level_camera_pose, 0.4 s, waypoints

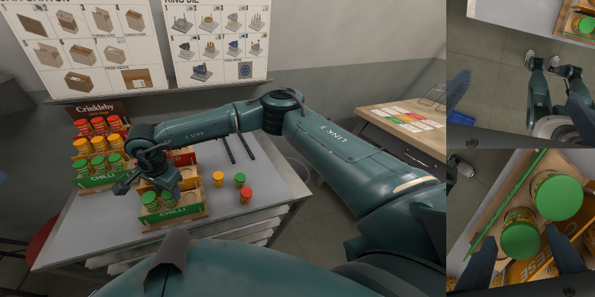R -169 413 243, 0 100 1, -90 0 43, 56. L -353 157 97, 0 100 0, 96 0 26, 110. Base. Head -15 43. Camera 550, 0 68 73, 100 0 0
R458603311500600501410500543056 L412539274500600500596500526110 B500500500 E500500

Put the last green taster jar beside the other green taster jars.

R465595313500600501416500554056
